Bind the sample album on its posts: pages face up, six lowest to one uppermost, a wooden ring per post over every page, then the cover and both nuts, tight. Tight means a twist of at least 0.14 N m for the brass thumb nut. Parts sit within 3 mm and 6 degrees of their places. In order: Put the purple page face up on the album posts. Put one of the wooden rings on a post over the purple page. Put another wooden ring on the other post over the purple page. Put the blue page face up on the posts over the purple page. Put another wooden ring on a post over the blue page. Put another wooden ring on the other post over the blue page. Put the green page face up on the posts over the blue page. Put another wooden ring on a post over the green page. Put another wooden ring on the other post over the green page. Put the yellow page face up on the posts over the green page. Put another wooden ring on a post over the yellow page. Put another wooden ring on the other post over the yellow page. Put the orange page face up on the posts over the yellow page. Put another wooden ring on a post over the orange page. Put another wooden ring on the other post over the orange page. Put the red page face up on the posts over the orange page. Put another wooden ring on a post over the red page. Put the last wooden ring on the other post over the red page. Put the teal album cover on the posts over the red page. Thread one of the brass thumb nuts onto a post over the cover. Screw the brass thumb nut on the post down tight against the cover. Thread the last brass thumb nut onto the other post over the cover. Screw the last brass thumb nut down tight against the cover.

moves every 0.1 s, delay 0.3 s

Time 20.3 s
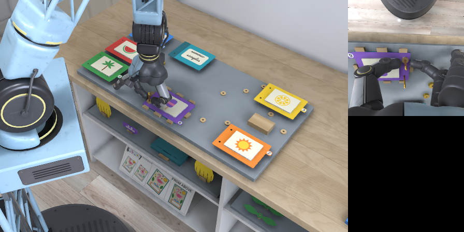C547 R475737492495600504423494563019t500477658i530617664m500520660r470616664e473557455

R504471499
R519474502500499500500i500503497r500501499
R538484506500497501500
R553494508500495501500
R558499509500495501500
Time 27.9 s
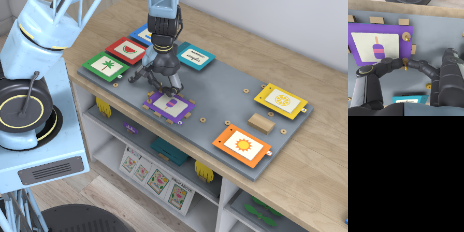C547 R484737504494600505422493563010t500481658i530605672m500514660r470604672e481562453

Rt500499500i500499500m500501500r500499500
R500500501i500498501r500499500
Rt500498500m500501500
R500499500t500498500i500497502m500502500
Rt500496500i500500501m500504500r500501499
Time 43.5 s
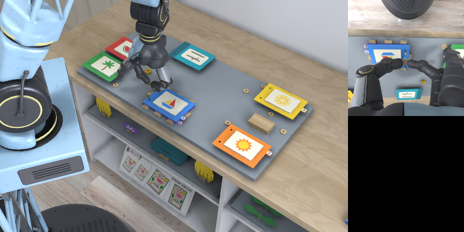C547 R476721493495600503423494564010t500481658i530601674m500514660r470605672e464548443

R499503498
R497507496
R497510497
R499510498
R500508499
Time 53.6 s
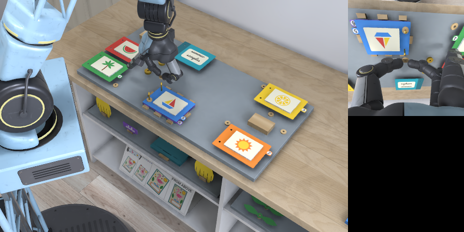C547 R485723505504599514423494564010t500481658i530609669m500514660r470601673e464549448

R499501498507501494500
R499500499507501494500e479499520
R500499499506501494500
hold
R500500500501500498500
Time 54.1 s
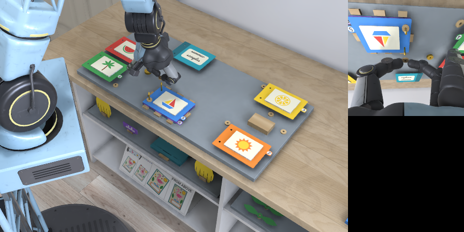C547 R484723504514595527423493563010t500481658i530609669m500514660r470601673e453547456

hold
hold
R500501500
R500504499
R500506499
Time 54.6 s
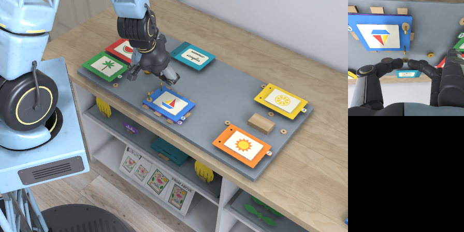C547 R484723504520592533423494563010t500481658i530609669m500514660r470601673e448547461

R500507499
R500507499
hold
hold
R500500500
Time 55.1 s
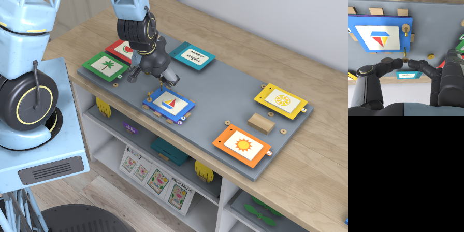C547 R484725504520592533423494563010t500481658i530609669m500514660r470601673e449549463

hold
hold
R499500500
R499502500
R499503500e505502500
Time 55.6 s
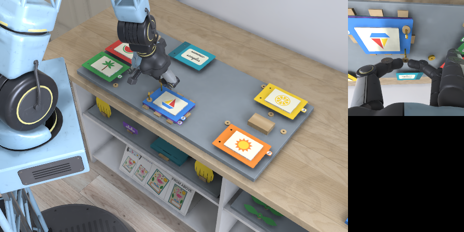C547 R484726504520592533423494563010t500481658i530609669m500514660r470601673e450549465

R500503500e506502500
R500503499e504502502
R500504499e502503504
R500504500e502503505
R500504500e502503504
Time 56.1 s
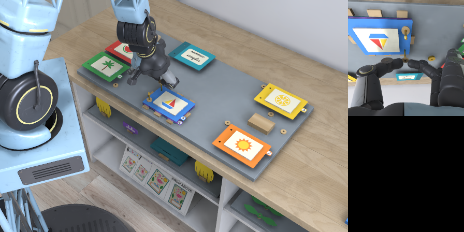C547 R484727504520592533423494564010t500481658i530609669m500514660r470601673e451550465

R500502500e501502503
hold
hold
hold
R500505500
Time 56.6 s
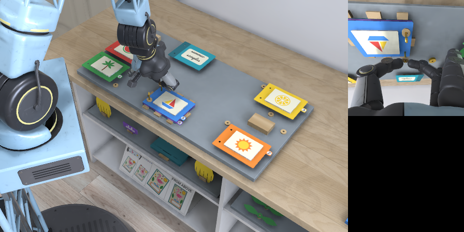C547 R484729504520592533423494563010t500481658i530609669m500514660r470601673e452552467

R500510499
R500512499
R499510499
R499506500
R500504500
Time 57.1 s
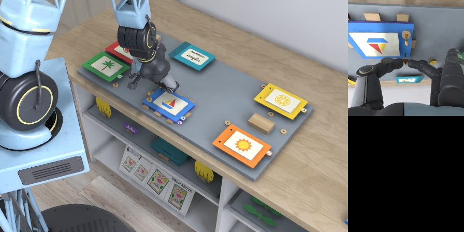C547 R484732504519593533423494563010t500481658i530609669m500514660r470601673e453553469

R500502500
hold
hold
hold
R500499500t500502499i500501499m500498499
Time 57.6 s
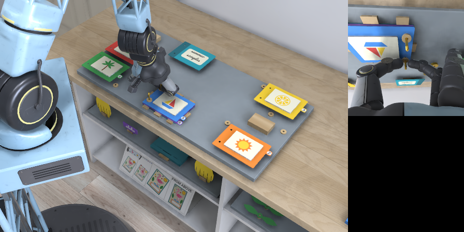C547 R484734504520592533423494563010t500481658i530609669m500514660r470601673e455556473

Rt500499500i500501500m500499500
Rm500501500
Ri500501499
Rt500498500i500502499m500502500r500502499
Rt500495500i500508494m500506500r500512493
R500499500t500497500i500511492r500516490
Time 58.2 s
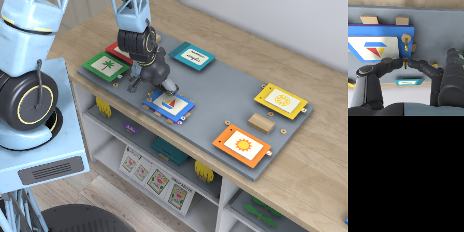C547 R483734504520592533423494563010t500481658i530609669m500514660r470601673e454556473

R500494500i500510492r500516489
R500488500t500501500i500508493m500501500r500513490
R499479501500502500500t500498500i500505495m500503500r500509493
R496474503499506501500t500494500i500504497m500506500
R491479506498510502500t500491500m500509499r500503498
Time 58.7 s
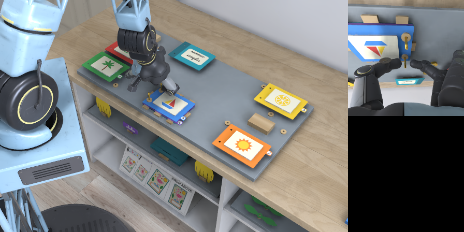C547 R484733504520592533423494563019t500477658i530620661m500520660r470617663e454555472

R486489509497513503500t500489500m500511500
R485497511497514503500t500488503m500512503
R484498511497514502500t500488508m500512508r500501499
R484497510497514502500t500490510m500510510
R483498511498515503500r500502498
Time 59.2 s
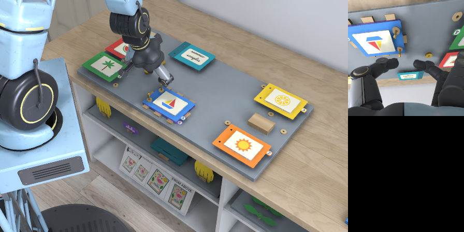C547 R479724506521594527434494575038t500469658i530625657m500530660r470624658e443547465

R483499512498517504500t500497504
R482499512498517504500t500496503
R481499512497517504500t500499500
R478500514498520505500
R473500518498526506500t500502498e469506515
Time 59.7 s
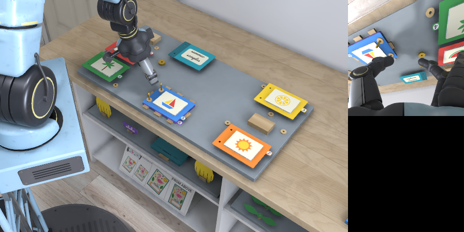C547 R471723512522596517457494590062t500457669i530624657m500542671r470623659e428547472

R467500521498530507500
R464500523499533508500
R463501523500534509500
R464501523502535509500
R465502522503533508500
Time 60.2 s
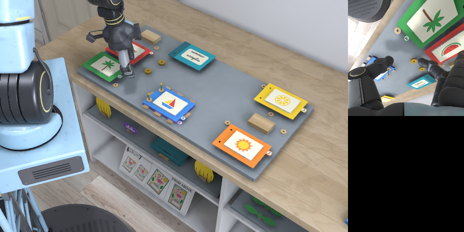C547 R457723520517598505500495600062t500456669i530624657m500542671r470623659e413550479

R469504519503528507500
R477507514503522506500
R487511507502515504500
R494510503502508502500
R498506501
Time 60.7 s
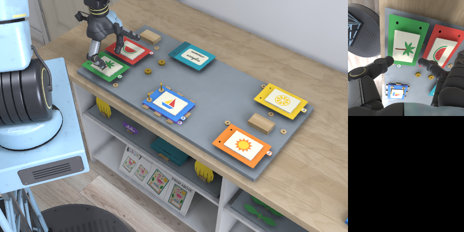C547 R439724530505600502555496584062t500457668i530624657m500542671r470623659e402553485

hold
hold
hold
R500503499
R499507499
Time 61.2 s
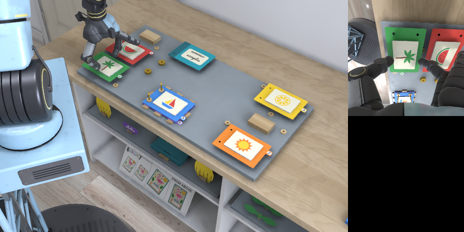C547 R436728532503600503563496577062t500457668i530624657m500542671r470623659e403555488

R499510500
R499510500t500501498m500498498r500502498
R500508500500499500500t500501500m500497500
R500505499t500504500i500497503m500493499r500499500
R501505500t500508499i500493506m500488498r500497503
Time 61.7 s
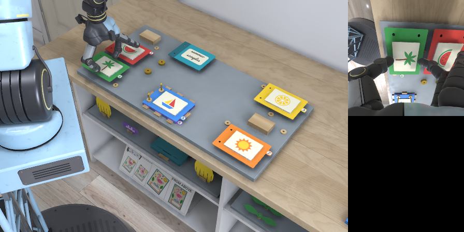C547 R436731532503600503563496577062t500457668i530624657m500542671r470623659e404556489

R501506500t500510498i500493506m500485496r500493505
R501507500t500506499i500492506m500492498r500494505
Ri500492506
R500506500t500503500i500493505m500493498r500493504
Rt500503500i500493505m500491497r500497502
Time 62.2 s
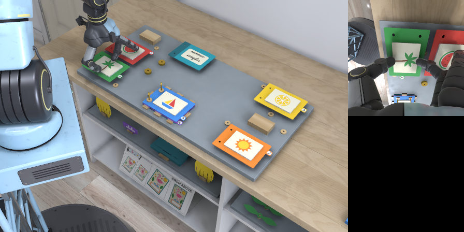C547 R436732532502600503563497578051t500462666i530618663m500536669r470616664e405557491

Rt500505499i500494504m500490496r500497502
Rt500506498i500495503m500489495r500494504
R500504500t500507498i500496503m500488495r500494504
R500499500i500495503r500495503
R500492499
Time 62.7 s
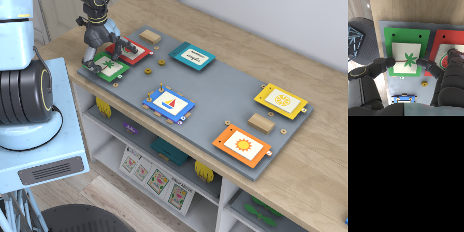C547 R436732532502600503563497578051t500462664i530608670m500536668r470610668e406558491

R502482498500500500500i500499500r500496502
R507473495t500508497i500498501r500496502
R517472487499500501500i500497501m500489496r500496502
R528476478i500496502r500496502
R537484471
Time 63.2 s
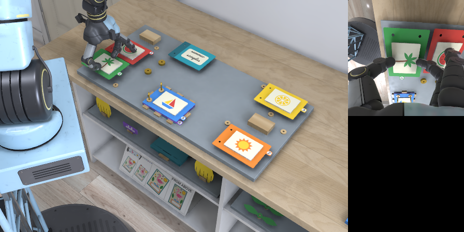C547 R436728531502600503563496578051t500461665i530604672m500536667r470603673e405556488

R541491467499500500500i500496502r500497501
R542496466498500501500
R542499466r500497501
R542500465i500497501r500497501
R542500465499500500500e526499494
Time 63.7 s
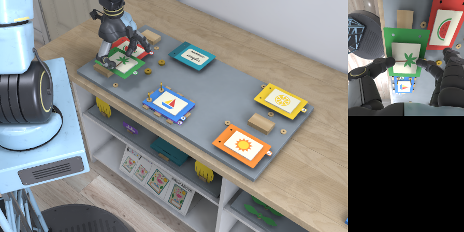C547 R453719519501600502563498578051t500461664i530599675m500536667r470598675e412548477

R543500465e525501495
R542501466498500500500
R541501467
R538501469499500501500
R534502472
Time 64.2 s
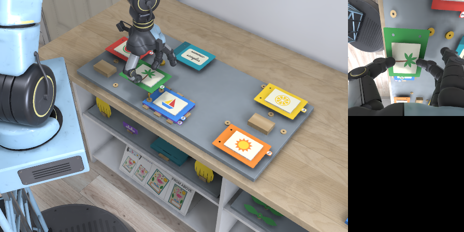C547 R475718501500600501563499578051t500461664i530595676m500536667r470595676e427547472

R529503476499500500500
R522504482
R516506488
R508505493
R503502497
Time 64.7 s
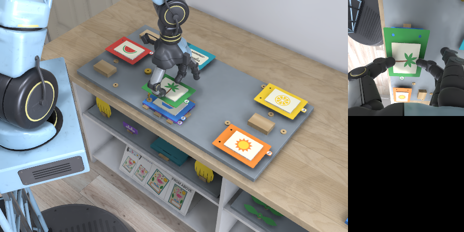C547 R493719487499600499562501578051t500461664i530595676m500536667r470595676e441548469

hold
hold
R497501504
R493501507
R491502508
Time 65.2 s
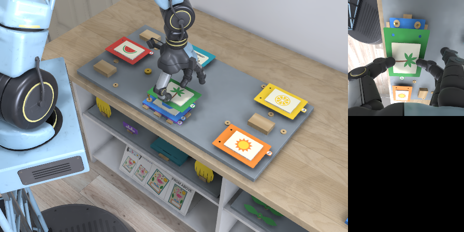C547 R496721485499600499562501578051t500461664i530595676m500536667r470595676e445550469

R491503507
R493505505
R495506504
R498506502
R500505500
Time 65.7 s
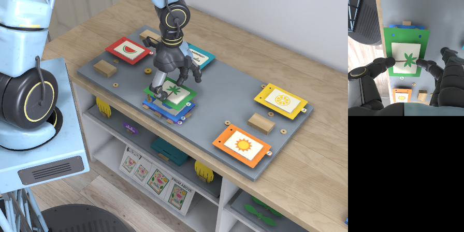C547 R493722488499600499563501578051t500461664i530595676m500536667r470595676e443550471

R500505500500501500500
R500505500
R500506500
R500506499
R500504499
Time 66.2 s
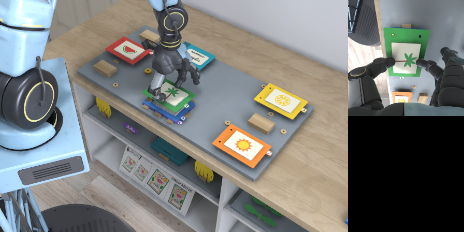C547 R492725489499600499563502578051t500461664i530595676m500536667r470595676e444552473

hold
R500500500t500509496i500499500
hold
hold
R500495500
R500490500
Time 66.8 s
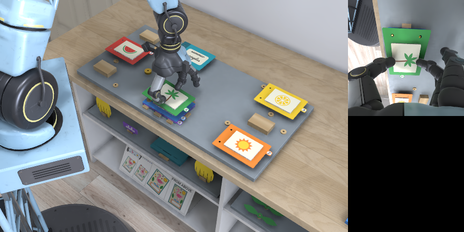C547 R492727489499600499563502578051t500461664i530594676m500536667r470595676e446553474

R500488500e488495497
R500489500
R504492497498500499500
R507495494497500497500
R509497492496500496500
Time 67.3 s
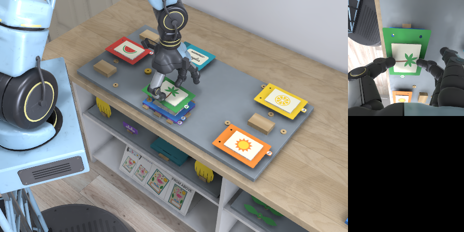C547 R492724489499600499563501578051t500462664i530594676m500536667r470595676e444551472

R509498492496500495500
R506498495497500497500
hold
hold
hold
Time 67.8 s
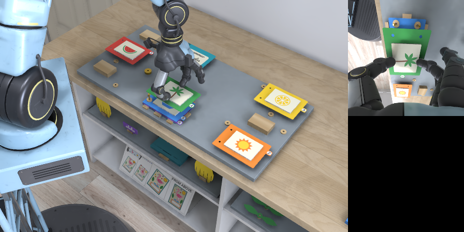C547 R496721486505600494563502578051t500462664i530594676m500536667r470595676e439551474

R496501502500500499500
R493502505
R491503507501500499500
R492503507
R494504505
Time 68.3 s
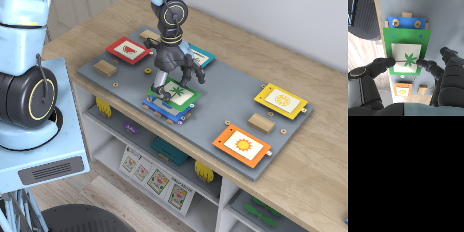C547 R495721486506600493563502577051t500462664i530594676m500536667r470595676e438551475

R495505504
R498506502
R500506500
R500505500
R500505500
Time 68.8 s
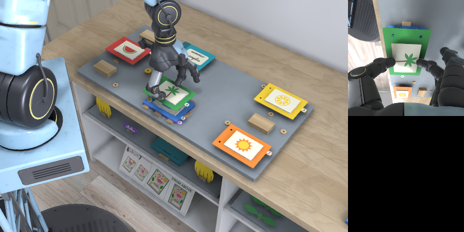C547 R491724489506600494563501577051t500462664i530594676m500536667r470595676e436552477

R500506500
R500506499
R500504500
hold
R500500500m500489497
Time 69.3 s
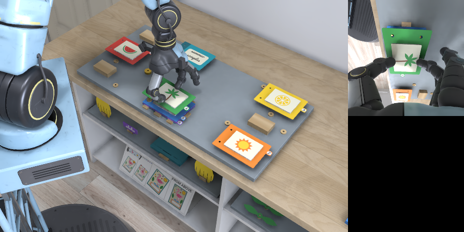C547 R491727489506600494563501577051t500462664i530594676m500536667r470595676e439553478

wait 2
R500496500
R500491500
R500488500
R500488499
R503492497498500498500
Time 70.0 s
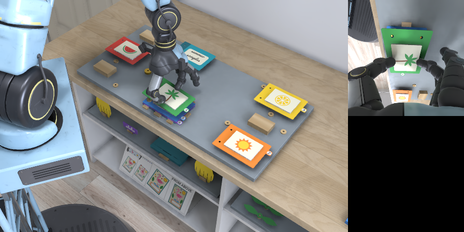C547 R491727489506600494563501577052t500462664i530594676m500537667r470595676e439553479

R507495494495500496500
R509497493494500494500
R509497493494500494500
R506498495496500496500
R503499498498500498500
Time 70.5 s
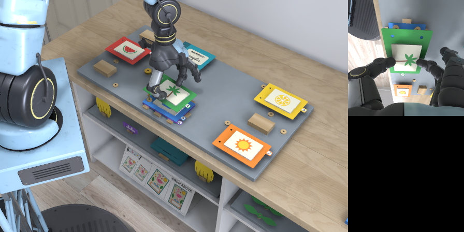C547 R493722487509599492563501577052t500462664i530594676m500537667r470595676e434552478

hold
hold
R496500502
R493501505501500500500
R491502507
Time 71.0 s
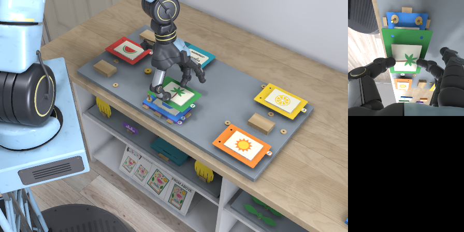C547 R496721485514598486564501577052t500462664i530594676m500537667r470595676e429553483

R492504507
R493505505
R495506504
R498505501
R499505500
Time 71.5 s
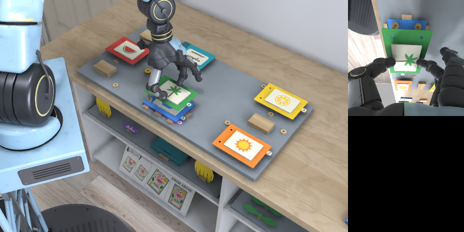C547 R493722488515598487564501577052t500462664i530594676m500537667r470595676e427554483

R500505500
R500505500
R500506500
R500506499
R500505499
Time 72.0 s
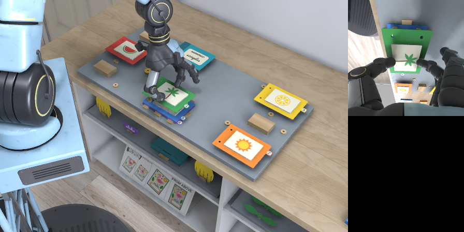C547 R491725489514598487564501577052t500462664i530594676m500537667r470595676e428555485

hold
hold
R500499500
hold
hold
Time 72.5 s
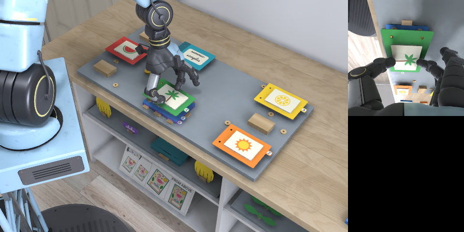C547 R491727489514598487563501577051t500462664i530594676m500537667r470595676e430556487

R500495500
R500490500
R500487500
R501489499
R504492497499500499500e490499502
R507495494497500497500e488503508
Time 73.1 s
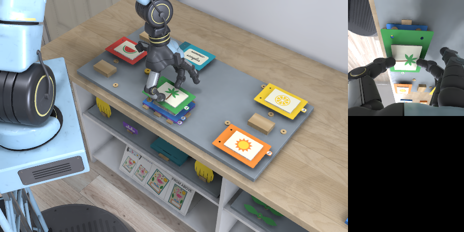C547 R491725489514598487564501577051t500462664i530594676m500537667r470595676e428555485

R508497493496500496500e488506511
R509498493496500496500e490506510
R506498494e493504508
hold
hold
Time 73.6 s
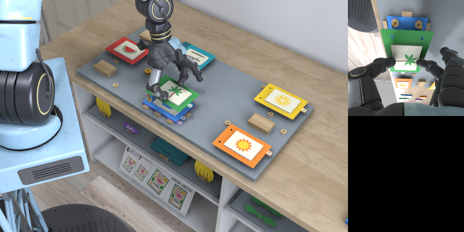C547 R494721486518597484564501577051t500462664i530594676m500537667r470595676e424555486

hold
R496500503
R493501505
R491503507
R491504507
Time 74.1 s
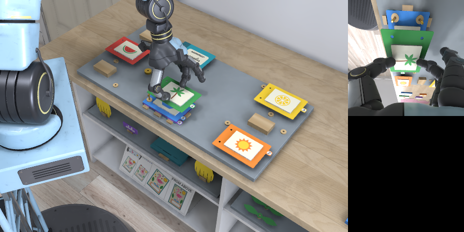C547 R495721485520596482564501577051t500462664i530594676m500537667r470595676e422556488

R493505505
R495505503
R498505501
R500505500
hold
